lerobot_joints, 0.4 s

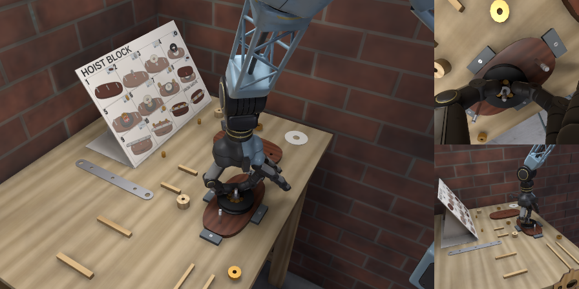R joints -53 49 -42 120 61 34 85, 583 176 39, 1 -1 -100, -47 -88 0, 15, tips 0 -20 158, 30 125 157, 0 18 160, -30 123 158. Torso joints 621. Camera 160 645 688, 56 -54 -63, -68 -73 2
{"j1.pos": -52.7, "j2.pos": 49.3, "j3.pos": -41.5, "j4.pos": 120.4, "j5.pos": 61.4, "j6.pos": 34.2, "j7.pos": 84.7, "grip.pos": 10, "thumb_x.pos": 0.0, "thumb_y.pos": -20.1, "thumb_z.pos": 157.9, "index_x.pos": 30.3, "index_y.pos": 124.5, "index_z.pos": 157.2, "middle_x.pos": 0.0, "middle_y.pos": 17.7, "middle_z.pos": 160.5, "ring_x.pos": -30.3, "ring_y.pos": 123.1, "ring_z.pos": 157.9, "t1.pos": 620.6}

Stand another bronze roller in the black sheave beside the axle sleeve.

{"j1.pos": -53.5, "j2.pos": 48.3, "j3.pos": -42.9, "j4.pos": 120.3, "j5.pos": 59.7, "j6.pos": 35.4, "j7.pos": 86.0, "grip.pos": 11, "thumb_x.pos": 0.0, "thumb_y.pos": -20.7, "thumb_z.pos": 158.0, "index_x.pos": 30.3, "index_y.pos": 124.4, "index_z.pos": 157.5, "middle_x.pos": 0.0, "middle_y.pos": 17.9, "middle_z.pos": 160.4, "ring_x.pos": -30.3, "ring_y.pos": 124.8, "ring_z.pos": 157.1, "t1.pos": 620.6}
